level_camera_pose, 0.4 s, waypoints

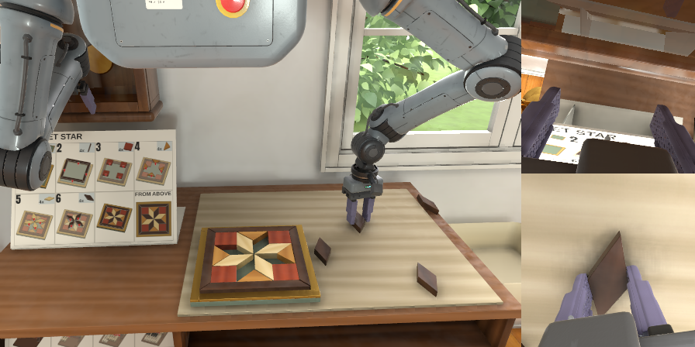R 272 565 919, 0 100 0, 96 0 29, 38. L -496 272 990, -2 83 56, 100 0 5, 94. Base. Camera 595, 0 42 91, 100 0 0
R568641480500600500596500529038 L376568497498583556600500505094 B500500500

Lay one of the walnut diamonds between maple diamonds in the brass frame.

R568637480500600500596500529029
